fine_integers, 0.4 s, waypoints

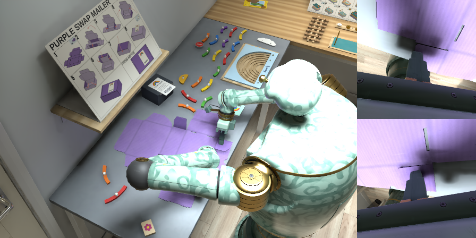R 373 -117 19, -14 32 -94, 32 -88 -34, 0. L 283 130 32, 1 -1 -100, 37 -93 1, 0. Base. Camera -126 763 1272, 43 -51 -74, -77 -64 -1
37350,-11698,1922,-27533,-4945,1161,0,28265,12950,3203,30776,5840,181,0,0,0,0

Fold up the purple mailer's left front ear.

37239,-11626,1365,-27515,-4951,1261,8,27560,15019,2496,30810,6151,115,0,-2,-2,-4
